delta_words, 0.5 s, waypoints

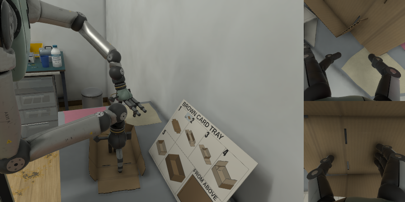R -101 651 709, 0 100 1, -30 -1 95, 105, tips 0 -63 145, 23 60 147, 0 60 146, -23 61 147. L -80 589 981, 32 92 -23, -72 39 57, 68, tips 0 45 143, 23 -103 129, 0 -41 143, -23 -103 128. Base. Camera 670, 3 45 89, 100 -8 0

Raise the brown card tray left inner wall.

R left 5 down 18 near 3 tipnear 1 ccw 1 close 15t500509503i500492503m500500500r500500501 L left 35 down 15 away 27 tipaway 4 cw 13 tipleft 3 close 28t500484487i500500501m500514487r500501500
